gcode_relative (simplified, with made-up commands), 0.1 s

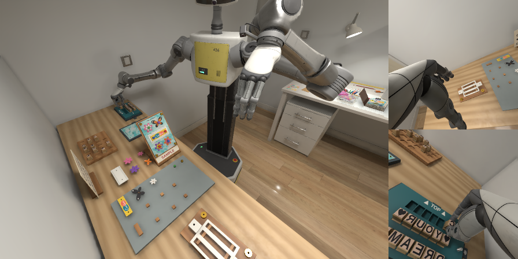R 357 -704 51, -1 0 -100, 95 -30 -1, 4, tips 16 36 134, 17 64 135, 7 49 67, -11 47 60. L 593 355 474, 0 0 -100, -100 0 0, 104, tips 9 10 133, 25 -112 135, 7 -113 135, -11 -113 131. Base. Camera 1015 451 712, -65 -43 -63, -52 85 -4

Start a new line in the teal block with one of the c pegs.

T1 G91 G1 X0.8 Y-0.4 Z-1.5 A0.3 B0.7 C0.0 S0.0
T1 M100 (thumb) 0.0 -6.2 1.1
T1 M100 (index) -1.0 5.9 1.0
